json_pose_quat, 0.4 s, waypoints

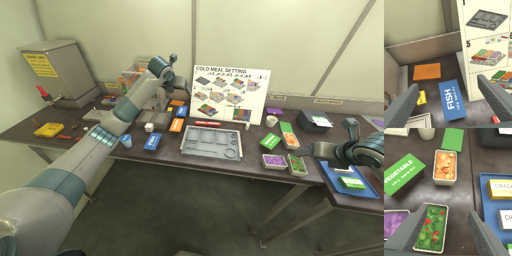R 563 -395 78, 58 -6 -81, -11 -99 0, 71. L 822 196 175, 70 -7 -71, -10 -100 0, 102. Base. Camera 138 12 542, 73 12 -67, 17 -99 0
{"right": {"position": [0.563, -0.395, 0.078], "rotation": [0.015, 0.950, -0.051, 0.308], "gripper": 0.071}, "left": {"position": [0.822, 0.196, 0.175], "rotation": [0.020, 0.922, -0.046, 0.383], "gripper": 0.102}, "base": [0.000, 0.000, 0.000]}

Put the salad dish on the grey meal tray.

{"right": {"position": [0.574, -0.369, 0.045], "gripper": 0.062}, "left": {"position": [0.823, 0.196, 0.175]}}
